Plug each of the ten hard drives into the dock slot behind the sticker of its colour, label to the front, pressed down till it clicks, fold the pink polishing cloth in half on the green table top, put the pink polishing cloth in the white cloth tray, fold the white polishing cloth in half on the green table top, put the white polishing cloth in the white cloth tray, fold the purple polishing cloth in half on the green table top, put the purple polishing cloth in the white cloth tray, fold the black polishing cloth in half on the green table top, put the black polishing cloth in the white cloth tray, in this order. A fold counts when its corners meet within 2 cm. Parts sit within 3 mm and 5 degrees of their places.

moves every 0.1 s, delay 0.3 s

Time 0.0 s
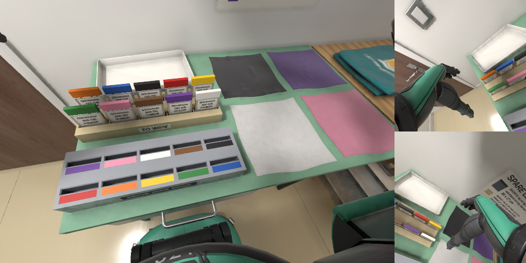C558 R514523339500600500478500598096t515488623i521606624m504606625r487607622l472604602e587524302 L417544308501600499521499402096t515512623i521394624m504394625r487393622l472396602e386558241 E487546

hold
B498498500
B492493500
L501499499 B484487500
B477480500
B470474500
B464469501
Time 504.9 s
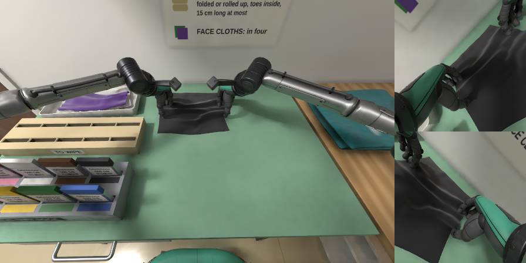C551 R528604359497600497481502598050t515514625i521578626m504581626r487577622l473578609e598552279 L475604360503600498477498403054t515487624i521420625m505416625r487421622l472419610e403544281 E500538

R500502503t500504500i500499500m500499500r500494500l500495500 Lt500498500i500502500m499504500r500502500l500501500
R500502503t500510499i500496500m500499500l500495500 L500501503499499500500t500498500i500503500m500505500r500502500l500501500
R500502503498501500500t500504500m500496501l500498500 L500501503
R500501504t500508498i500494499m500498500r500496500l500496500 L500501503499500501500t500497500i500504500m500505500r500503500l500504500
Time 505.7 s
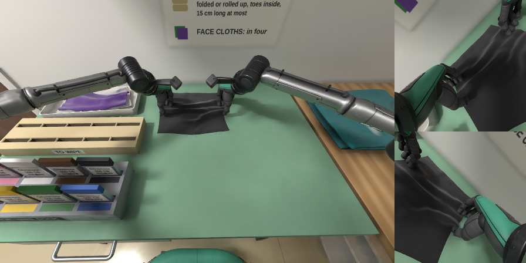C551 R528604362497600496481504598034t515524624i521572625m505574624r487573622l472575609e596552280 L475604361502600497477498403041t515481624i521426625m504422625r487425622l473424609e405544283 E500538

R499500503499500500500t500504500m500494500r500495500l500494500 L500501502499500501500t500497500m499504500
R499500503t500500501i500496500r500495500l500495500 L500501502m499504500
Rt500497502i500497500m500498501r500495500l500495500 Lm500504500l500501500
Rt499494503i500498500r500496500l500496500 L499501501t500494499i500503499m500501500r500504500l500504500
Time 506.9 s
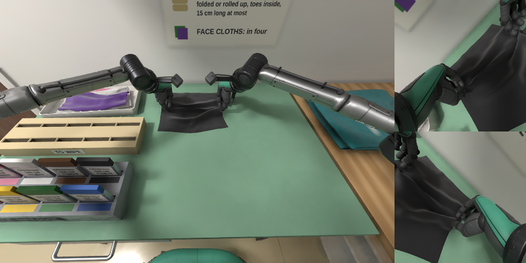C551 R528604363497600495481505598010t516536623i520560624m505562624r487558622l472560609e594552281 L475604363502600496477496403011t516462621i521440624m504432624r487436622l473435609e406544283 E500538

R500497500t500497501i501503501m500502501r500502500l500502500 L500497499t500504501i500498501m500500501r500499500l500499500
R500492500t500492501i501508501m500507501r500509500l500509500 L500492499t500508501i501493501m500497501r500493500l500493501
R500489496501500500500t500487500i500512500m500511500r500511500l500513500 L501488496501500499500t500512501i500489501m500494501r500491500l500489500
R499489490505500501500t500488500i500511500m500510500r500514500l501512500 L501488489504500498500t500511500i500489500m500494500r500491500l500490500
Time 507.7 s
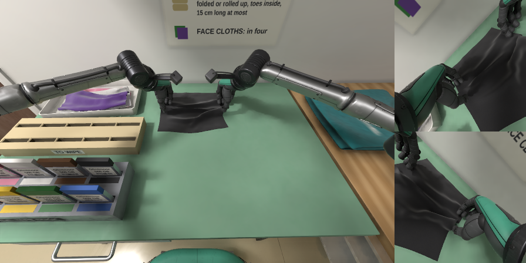C551 R527600361496600499481501598038t515520624i521573626m504574625r487572622l473574610e598551279 L476600360503600499477500403039t515480624i521426625m504426626r487429622l473425609e401543280 E500538

R498506486505499502500 L501506484505500498500
R499511495 L501511493
R500513499500500500500 L500513499
R500510501 L500510501
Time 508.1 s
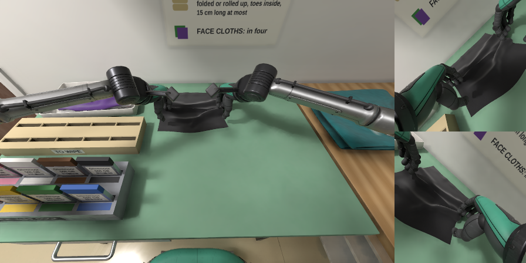C551 R525599350492599511481488598041t515518624i521575626m504575625r487575622l472577610e605552273 L476599348507599511478512403042t515482624i521425625m504425626r487425622l473422609e394544273 E500538

R500506498 L500506499
R501503495 L501503496
R502503492 L501503494
R502502490 L502502492
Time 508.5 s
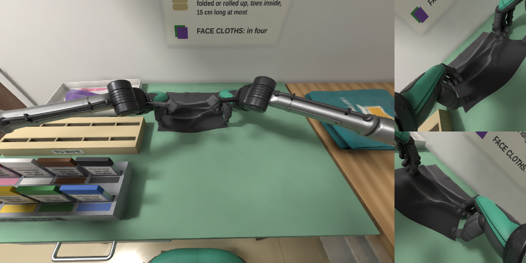C551 R525603350492599511481487597042t514518624i521575626m504575625r487575622l472577610e605554273 L476603347508599511478513403042t515482624i521425625m504425626r487425622l473422609e394546273 E500538

R502502488t501495501 L503502490t502504501
R503502486t501493501 L503502488t502506501
R503502486t500492501 L503502488t502507501
R503502486t500491501 L503502489t503508501
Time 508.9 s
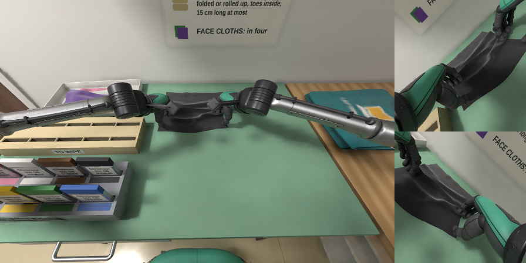C551 R526603346492599511481487597036t515524624i521575626m504575625r487575622l472577610e607554271 L477603344508599511478513403037t514477624i521425625m504425626r487425622l473422609e393546272 E500538

R503502487t500491501 L503502489t503509501
R503502487t499490501 L502502489t503509501
R503502486t499490501 L502502489t502509501
R503502486t499489501 L502502489t502510501
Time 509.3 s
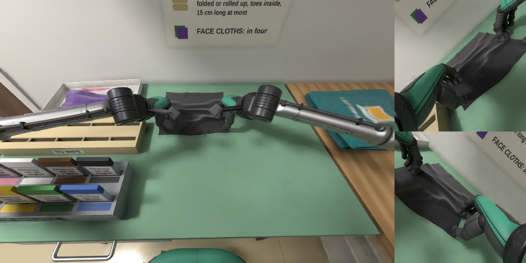C551 R527603342492599512481487597037t516523624i521575626m504575625r487575622l472577610e609554268 L478603341508599511478513403038t514478624i521425625m504425626r487425622l473422609e393546271 E500538

R502503489 L503502491
Rt499489500 Lt502510501
Lt502510501
hold
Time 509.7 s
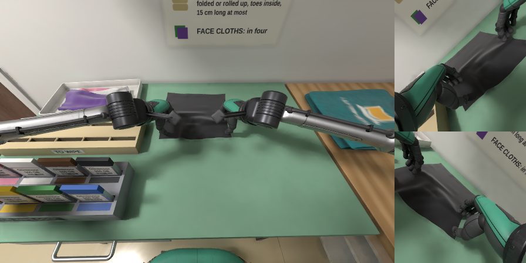C551 R527603337492599512481487597040t516520624i521575626m504575625r487575622l472577610e611554266 L478603337508599511478513403040t515480624i521425625m504425626r487425622l473422609e392547270 E500538

Lt502510501
Ri500499500r500499500 Lt502508501m500501500
R501500498t500499501i500498500m500499500r500496500l500496500 L500500498t501500500i500501500r500504500l500505500
R501495498t500505500i500495499m500498500r500494500l500494500e501494501 L500496498t500494499i500503500m500502499r500506500l500506500
R500492505499500499500t500501500i500498500m500499500r500498500l501498500 L500493504499500500500t500501500i500501500m500500499r500500499l500499500
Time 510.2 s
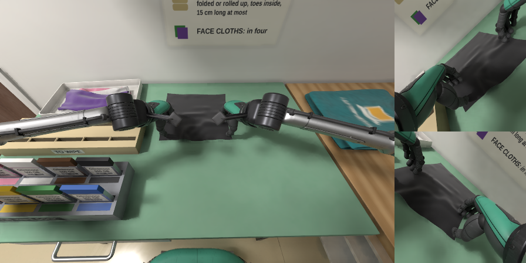C551 R527603336492599511481487597041t515519624i521575626m504575625r487575622l472577610e612554266 L479603337508599511478513403041t515481624i521425625m504425626r487425622l473422609e392547270 E500538

R500492515498500499500i500502500r500503500l501503500 L500492514498500501500t500501500m500499500l500497500e506492508
R499496528497500499500 L498495529497500502500e512492514
R499498543497500498500i500502500 L496498544497499502500t500501500e517495518
R498501544496499498500 L497501544497499501500e518498518
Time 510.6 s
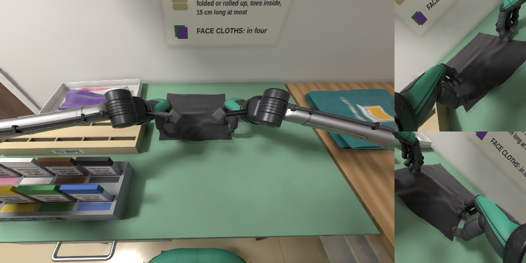C551 R528601340493599509481490598038t515520624i521573625m504574625r487573622l473575610e611552268 L479601340507599509477510403039t515480624i521426625m504426625r487426621l473424609e393545272 E500538

R498502535496499499500 L497501534497499501500
R499503519498500499500 L498503519
R500504507 L499505508
R500507500 L500507501
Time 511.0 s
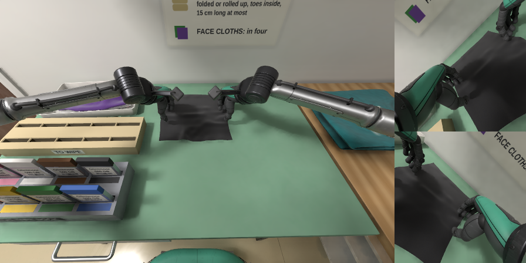C551 R527601354495600503480496598039t515520624i521574625m504574625r487575622l473576610e602551275 L478601354505600504478505403040t515481624i521426625m504425625r487426621l473424609e400544278 E500538

R501507499 L500506499
R501505501 L500504500
R500502502 L500502501
R500502503 L500502503
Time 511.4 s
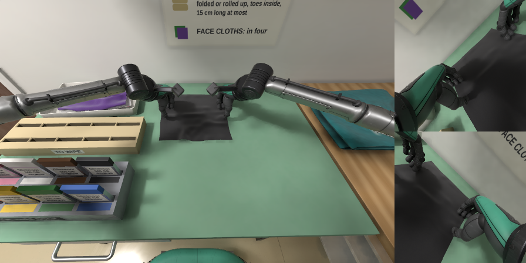C551 R527604356496600503480496598039t515520624i521574625m504574625r487575622l473576610e601552277 L477603356504600504478505402040t515481624i521426625m504425625r487426621l473424609e401545280 E500538

R500502506t499501500 L500502506
R500502508 L500502508t500498500
R500502509t499504500 L500502509
R501502507t499505500 L500502507t499495500
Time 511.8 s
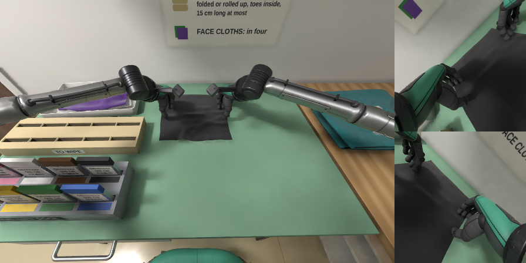C551 R527604357496600503480496598042t516517624i521574625m504574625r487575622l473576610e600552278 L478604358505600504478505402043t515483624i521426625m504425625r487426621l473424609e402545280 E500538

R501502504501500500500t499506500 Lt499494500
Rt499507500 Lt500492500
Rt498508500 L499503502t500492499
Lt500492499
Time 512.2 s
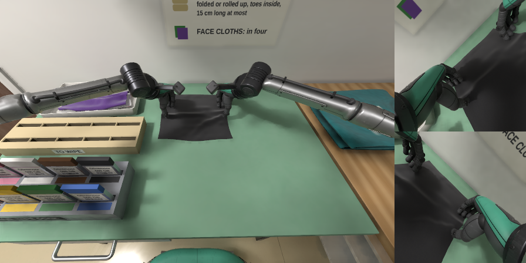C551 R527604359496600503480496598043t516516625i521574625m504574625r487575622l473576610e599552278 L478603360505600504478505402044t515485625i521426625m504425625r487426621l473424609e403545281 E500538

Rt499508499
hold
Rt499507499 L499502502499500501500t500494499
R501502503501500500500t499506499 L499501502496500501500t500493499
R500502504 L499501502493500501500
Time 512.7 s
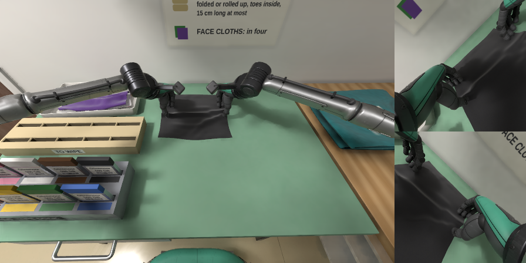C551 R527604359496600504480496598039t515520625i521574625m504574625r487575622l473576610e599552278 L478604360505600504478505402041t515481624i521426625m504425625r487426621l473424609e403545281 E500538

R501502504 L500501502492500501500t499498500
R501502503501500500500t500504499 L501501501494500502500t500503501
R501502503 L500501499t500505501
R500502504 L500502496m500501500
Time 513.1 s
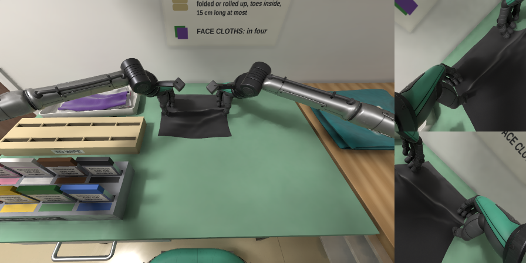C551 R527604360496600504480495598038t514521624i521574625m504574625r487575622l473576610e599552278 L477604360503600496478497402034t515475624i521426625m504426625r487426621l473424609e405544283 E500538

R500502504t500503499 L500502494499500500500
R500502504 L500502493m500502500
R500502503 L500502492t500501500
R500502503t500504500 L500502491
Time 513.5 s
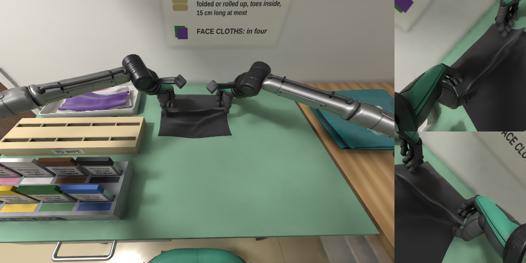C551 R527604361496600504480495598038t515520624i521574625m504574625r487575622l473576610e599553279 L477604359502600493478494403039t515480625i521426625m504424625r487426621l473424609e406544283 E500538

R500501503 L500502491
R500502504t500504500 L500502492m500503500e496497498
R500502504 L500502493
L500502494m500504500
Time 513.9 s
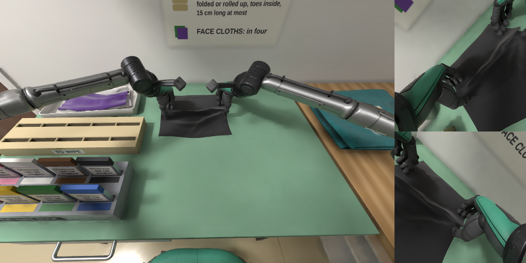C551 R527604362496600504480495598039t515520624i521574625m504574625r487575622l473576610e598553279 L477604355502600494478494403040t515480625i521426625m504424625r487426621l473424609e404544282 E500538

R501502502
Rt500505500
hold
R500502501
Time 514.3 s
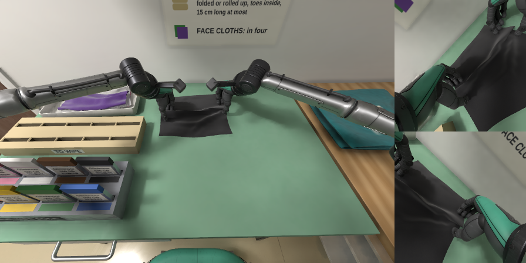C551 R527603363496600504480495598040t515519624i521574625m504574625r487575622l473576610e598552279 L477603354502600494478494403040t515480625i521426625m504426625r487426621l473424609e403543281 E500538

R500502501501500500500i500499500m500499500r500499500l500499500 L500502499500500500500t500499500i500501500r500501500l500501500
R500502501503500501500 L500500500501500499500
R501502502t500504499r500496500l500497500 L500499501503500499500m500501500r500503500l500503500
R501502502502500500500t500508499i500497500m500499500r500494500l500494500 L500499502503500499500t500494499i500502500m500502500r500505500l500506500
R501503503502500500500t500502500i500499500m500501500r500497500l500498500 L500499503502500500500t500498500i500501500m500502500r500501500l500501500
R500502502t500507499i500497500m500498500r500497500l500496500 L500499502501500500500t500497500i500501500m500501500r500503500l500503500
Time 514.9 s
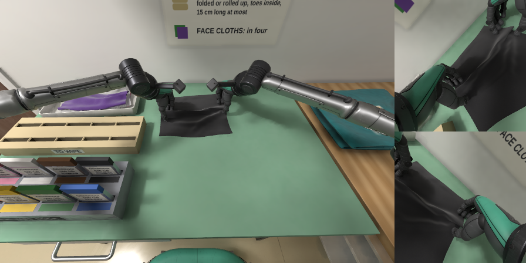C551 R527603363495600507480492598038t515520624i521573625m504573625r487572622l473574610e598553279 L477603354502600496478497402037t515479625i521427625m504427625r487428621l473426609e402543281 E500538

Rt500501500r500501500l500501500 L500499501t501492498i500504499m500503499r500504500l500503500
Rt500506499i500497500m500499500r500497500l500497500 Lt500499500i501500500m500501500r500501500l500501500
Rt500512498i500494499m500498499r500497500l500497500 Lt500496499i500502500m500502500r500502500l500503500
Rt500502500i500499500m500499500r500500499l500500499 Lt500504501i500500501m500500501r500497500l500497500
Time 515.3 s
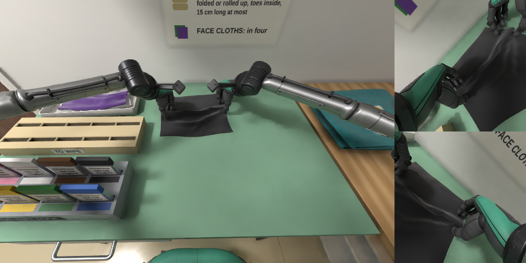C551 R527603364495600508480491598034t515521624i521570625m504571625r487569622l473571610e598553279 L477603354503600498478498402030t515474624i521429625m504429625r487432621l473430609e402543281 E500538

Ri500502500r500504500l500503500
Rr500504500l500504500 Lt500504501m500499500
Rt499497501
Rt499500500i500498500m500497500r500498500l500498500 Lt500499500i500502500m500501500r500503500l500504500
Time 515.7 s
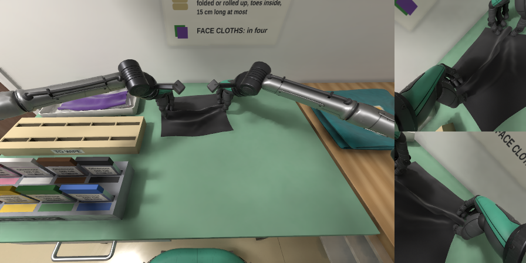C551 R527603364495600508480491598029t516526624i521569625m504570625r487570621l473571609e598553278 L477603354503600498478498402030t515475624i521430626m504430626r487430621l473428609e402543280 E500538

R500502498t500503500m500499500r500494500l500494500 L500501501t500494499i500504499m500503499r500507500l500507500
R500502497499500500500t500499500i500500501r500497500l500497500 L500501501499500500500t500496500i500504500m500503500r500502500l500502500
R500501497500500500500t500501500i500499500m500499500r500497500l500497500 Lt500496499i500503499r500504500l500504500
R500501497t500506499i500495499m500497500r500496500l500497500 L500500500499500500500t500502500i500500501m500500501r500501500l500501500
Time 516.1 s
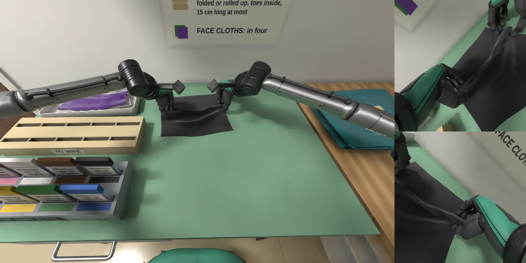C551 R527603364495600508480491598026t515527624i521568625m504569625r487567622l472568609e598553278 L477603355503600497478498402026t515473624i521433625m504432625r487434621l473432609e402543280 E500538

R500501497502500500500t500500501i500495500r500497500 Lt500497500i500504500m500505500r500503500l500503500
R500501497t500502501i500496500m500495500r500498500 L500499500499500500500t500493499i500504499m500503499r500503500l500503500
R500501499501500501500t501502500m500499500r500497500l500497500 Lt502480494i500511496m500506497r500504500l500504500
Rt502514496i500492498m500495499r500496500l500496500 Lt502475490i499513495m500507497r500504500l500504500
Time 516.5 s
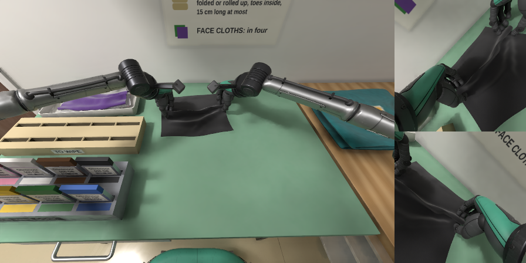C551 R527603363495599510480489597019t515531624i521564625m504566625r487563622l472565609e599553278 L477603355503600496478497402020t515471624i521436626m504435626r487436621l473435609e402543281 E500538

Rt503521492i499488496m500494498r500496500l500496500 Lt499505502i500498501m500501501r500499500l500499500
Rt502516494i499492497r500497500l500497500 Lt499505502i500497501r500501500l500501500
Rt500504499i500497499r500497500l500497500 L500500500t501496500i500502500m500500501r500502500l500502500
Rt500499501i500499500m500500501 Lt500507502i500498501m500499500r500498500l500498500
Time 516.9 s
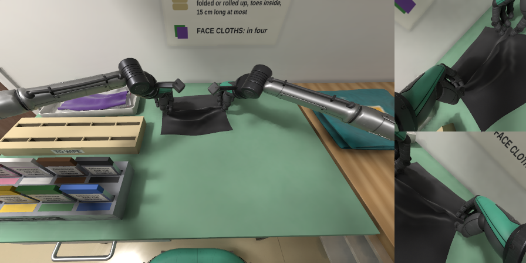C551 R527604362494599510480489597001t516542621i521557624m504561624r487559622l472562609e600554277 L477603355503600495478496402001t516457620i520442623m504441623r487440621l472438609e402543281 E500538

Rt500496502i500500501
Rt500496502r500499500l500499500
Rt499496502r500498500l500498500 Lm500499501
Rt499497501 Lt500501500
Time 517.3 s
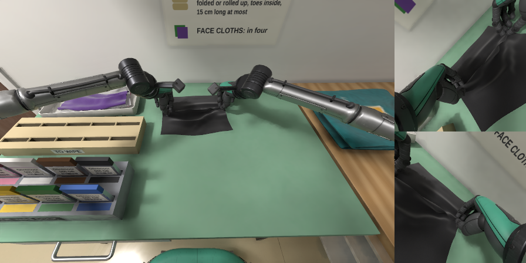C551 R527604362494599510480489597002t516541622i521557624m504560625r487556622l472559609e600554277 L477603355503600495478496402013t515467624i521439625m504438625r487438621l473436609e402543281 E500538

Rt500497501
Rr500499500l500499500 Lt500497500i500502500m500503499r500503500l500503500
Ri500501500r500501500l500501500 L500500500t500497499i501500500m500502499r500506500l500506500
Rt499499501i500500501m500498500r500503500l500503500 L500500500501500500500t501491498i500503499m500503499
Rt500501500i500499500m500499500r501500500l501500500 L500500501t500497500i500503500m500504500l500502500
Rt500508497i500495498m500498499r500498500l500498500 L500500501499500501500t500495499i500503500m500501500l500501500
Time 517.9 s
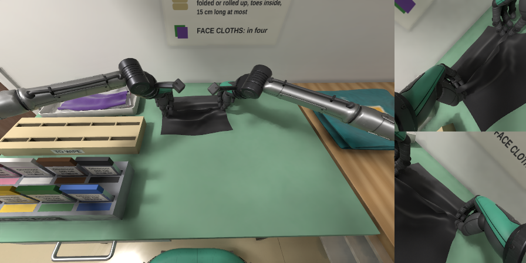C551 R527604362494599510480489597005t516538623i521557625m504560625r487555622l472557609e600554277 L477603355503600495478496402012t515467624i521440625m504439625r487440621l472438610e402543281 E500538

Rt501514495i500492497m500496499r500497500l500497500 Lt501486495i500508498m500504499r500502500l500502500
Rt501510497i500494498m500497499 Lt499502501i500500501m500499501r500500501l500501500
Lt500500501i500501500m500501500r500503500l500503500
Rt502517493i499490496m500495498 Lt501490497i499506498m500504499r500503500l500503500
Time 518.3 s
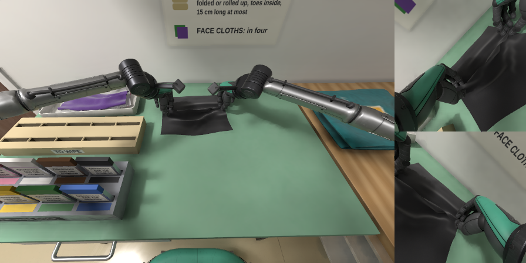C551 R527604362494599510480489597001t516541622i521555624m504558624r488554622l472556609e600554277 L477603355502600495478496402004t516461623i521443625m504442625r487443621l472441610e403543281 E500538

Rt503524488i499486494m500493497r500499500l500499500 Lt503477490i499513495m501508497r500504500l500503500
Rt503524488i499485494 Lt503475488i499515494m501508497l500502500
Rt503524488 Lt503475487r500502500l500502500
Rm501493497 Lm500507497
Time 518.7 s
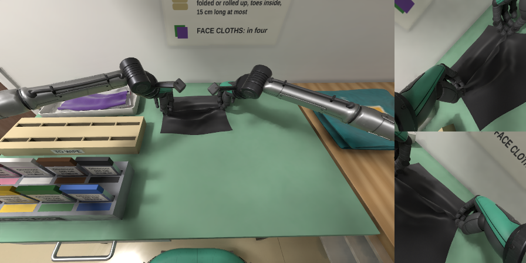C551 R527604362494599510480489597000t516542623i521556625m504557624r488553622l472555609e600554277 L477603355502600495478495403000t515459623i521444625m504444624r487446622l472444610e403543281 E500538

Rr500499500l500499500 Lt503475487i499516493r500501500
Rt503525488i500484494 Lr500501500l500501500
R500499500 L500498500t503475487
R500497500m500492497 L500496500
R500494500r500499500l500499500 L500494499
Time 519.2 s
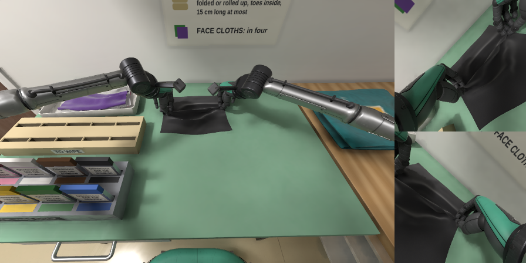C551 R527604362494599510480489597000t516542623i521556625m504557624r488552622l472554609e600554277 L477603355502600495478496402000t515457622i522444625m504446624r487449622l472447610e403543281 E500538

R500491499i497483493e501493501 L500492499
R500489499t503525488 L500489500
R500487499 L500486500
R500485500t503525487m501491496r500499500 L500486499
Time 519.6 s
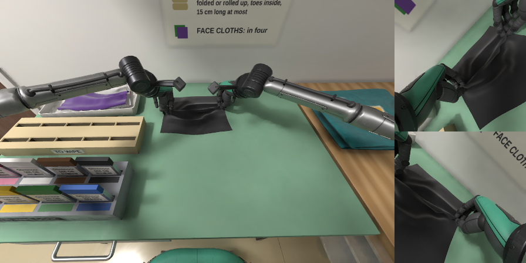C551 R527602362494599510480489597000t516543623i523556626m503557625r488551622l472553609e600552277 L477602355502600495478496402000t515457622i522444625m504446624r487449622l472447610e403543281 E500538

R500484500t503525487l500499500 L500485499t504476488
R500489500i497482492 L500489500
L500494500
hold
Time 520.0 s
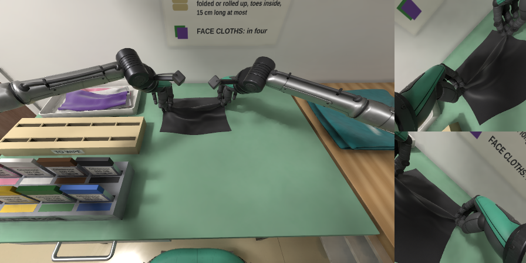C551 R527596362494599510480489597000t516543623i523556626m503556625r488550622l472552609e600550278 L477596355502600495478496402000t515457622i522444625m504446624r487449622l472447610e402541281 E500538

R500499500
hold
R500497499 L500498501
R501495498499500500500 L500496502501501499500
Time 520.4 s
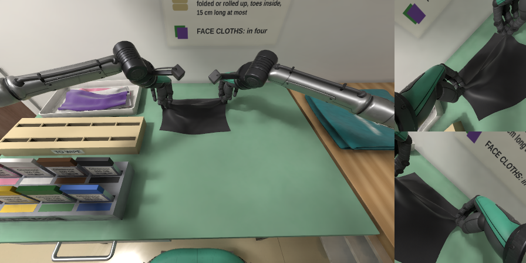C551 R527595362494599510480489597000t515543623i520557626m503556625r488550622l472552609e600550278 L477594355502600495478495402000t515457622i523444625m504446624r487449622l472447610e402540281 E500538

R501490498499501500500 L500491504
R501485498498501500500 L500486505
R501480498498501500500 L500480506e502490502
R501477499 L500477506501501500500e502489502
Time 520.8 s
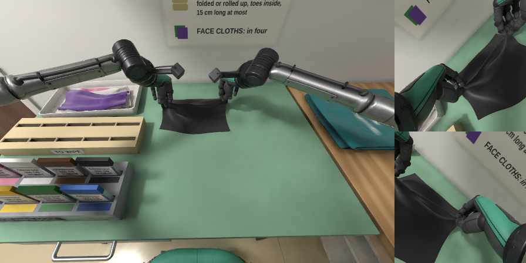C551 R528592362494599509481490598000t515544623i520557626m503556625r488550622l472552609e601549278 L477592356503600496477496403000t515457622i523444625m504446624r487449622l472447610e402540281 E500538

R501476501499501499500 L500476507e502490502
R501477502498501499500 L501477508500501499500e505492504
R502477505498501500500 L502477511500501499500e507492505
R503478507498501500500 L503478514
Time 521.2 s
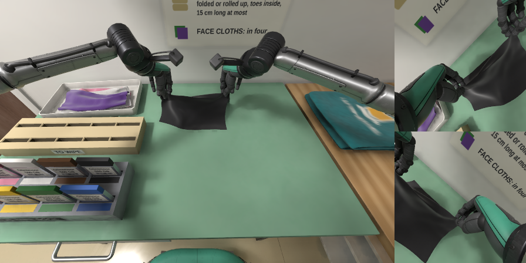C551 R528583362495600507482492598000t515544623i520557626m503556625r488550622l472552609e600545279 L477583359503600497476497403000t515457622i523444625m504446624r487449622l472447610e403536282 E500538

R504480509 L503480516501501500500
R505482511499501500500 L504481518
R504484514498501500500 L504483520501501500500
R504486515 L505486521501501500500
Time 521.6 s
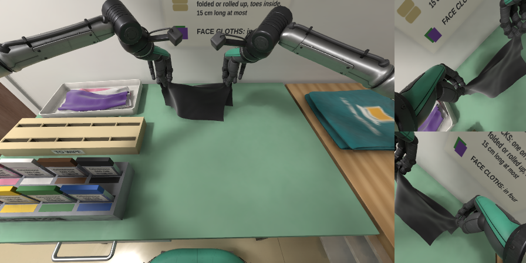C551 R529576364495600505483494598000t515544623i520557626m503556625r488550622l472552609e598542281 L479576364504600497475498403000t515457622i523444625m504446624r487449622l472447610e407533285 E500538

R505486516499501500500 L505487523
R506486516499501500500 L505486523501501499500
R505488515499501500500 L505487521
R504489513499501500500 L504488519501501500500
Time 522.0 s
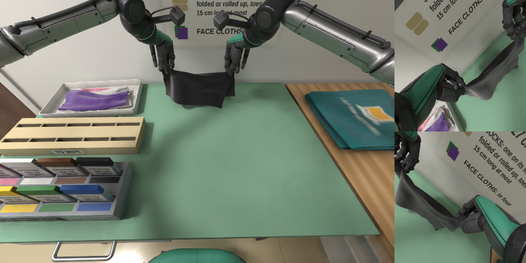C551 R531570370495600503485497599000t515544623i520557626m503556625r488550622l472552609e595539283 L481570373504600497474498403000t515457622i523444625m504446624r487449622l472447610e415531289 E500538

R503491510499501500500 L503491516502501500500
R502493506499501500500 L503493513
R501496502 L502497507
L500498503
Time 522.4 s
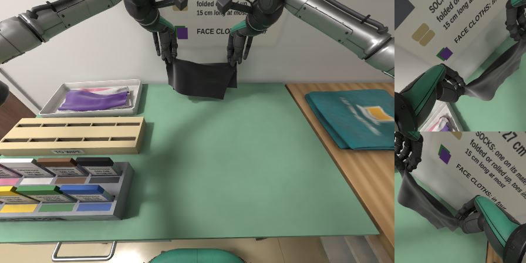C551 R533565376495600500486499599000t515544623i520557626m503556625r488550622l472552609e590537286 L483565381504600498472499404000t515457622i523444625m504446624r487449622l472447610e422530292 E500538

hold
hold
hold
hold
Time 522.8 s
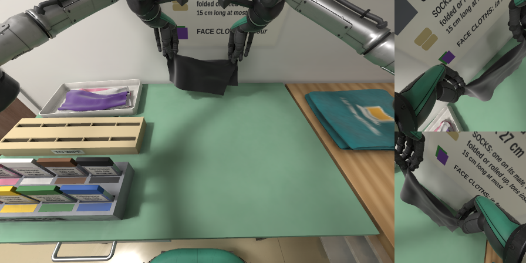C551 R533564377494600500486499599000t515544623i520557626m503556625r488550622l472552609e590536286 L483564384505600499472500404000t515457622i523444625m504446624r487449622l472447610e425530292 E500538

R500500500499500500500
hold
hold
hold
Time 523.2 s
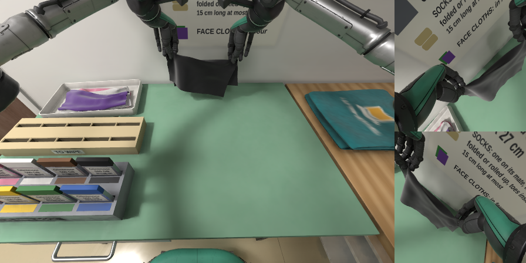C551 R533565377494600499487500599000t515544623i520557626m503556625r488550622l472552609e589536286 L483564384505600499472500404000t515457622i523444625m504446624r487449622l472447610e424530292 E500538

hold
hold
hold
hold
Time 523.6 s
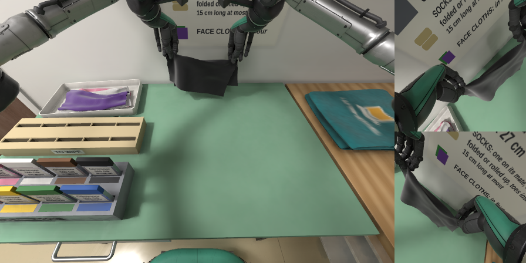C551 R533565377494600499487500599000t515544623i520557626m503556625r488550622l472552609e589536286 L483564384505600499472500404000t515457622i523444625m504446624r487449622l472447610e424530292 E500538

R501502500 L501502500
R502505501e502499499 L501505501
R503510501 L502510502
R504513501 L503514501e501503501
R504515498 L504515498e498503500
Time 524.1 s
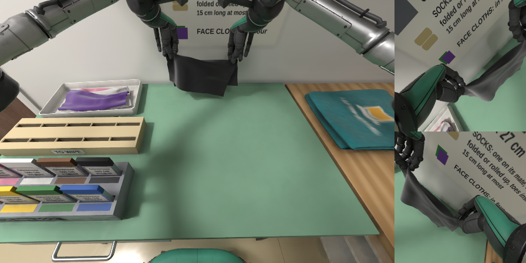C551 R533565377494600499486500599000t515544623i520557626m503556625r488550622l472552609e590536286 L483565384505600499472500404000t515457622i523444625m504446624r487449622l472447610e425530293 E500538

R503513494 L503513495
R503511489 L503510490
R503508486 L502508486
R502506484 L502506484
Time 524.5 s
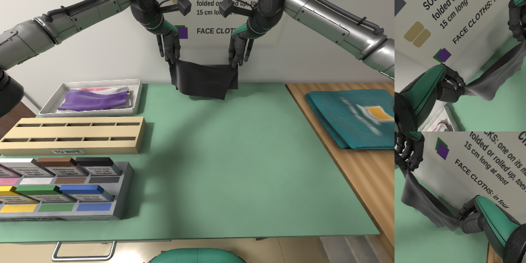C551 R535570376494600499486500599000t515544623i520557626m503556625r488550622l472552609e592538285 L485570383505600499472500404000t515457622i523444625m504446624r487449622l472447610e424531292 E500538

R502505484 L502505484
R502505484 L501505484
R502505484 L501506484
R502506485 L502507484
